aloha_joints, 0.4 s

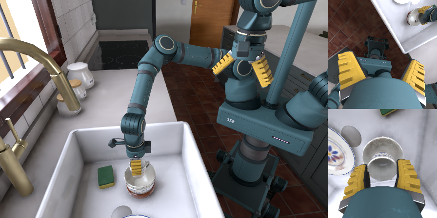R joints 39 58 36 84 117 -58 -107, 606 -319 153, -1 0 -100, -75 -67 0, 57. L joints -38 26 0 87 -16 80 44, 462 -51 538, 0 0 -100, 0 -100 0, 87. Torso joints 151. Camera 963 77 760, -66 -50 -55, -61 79 1
[-0.672, 0.451, 0.009, 1.524, -0.278, 1.399, 0.760, 1.00, 0.672, 1.011, 0.634, 1.472, 2.037, -1.005, -1.875, 0.65, 0.151]

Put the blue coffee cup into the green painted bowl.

[-0.672, 0.450, 0.009, 1.526, -0.278, 1.398, 0.760, 1.00, 0.660, 1.083, 0.578, 1.442, 2.003, -0.939, -1.864, 0.54, 0.151]
